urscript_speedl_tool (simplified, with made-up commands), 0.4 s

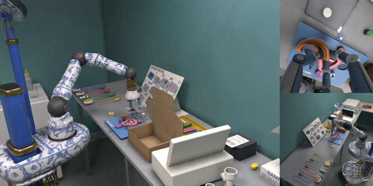R -78 690 1575, 0 100 1, 43 1 -91, 15, tips 0 -15 146, 14 8 146, -12 7 146. Base. Camera 1657, -2 34 94, 100 5 0

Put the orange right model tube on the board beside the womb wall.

speedl(in_tool([-0.061, 0.227, 0.000, 0.00, 0.00, 0.26]), a=5)
rq_move(255)
set_thumb([0.000, 0.000, 0.000])
set_index([0.000, 0.000, 0.000])
set_middle([0.000, 0.000, 0.000])
set_base([0.000, 0.000, 0.000])
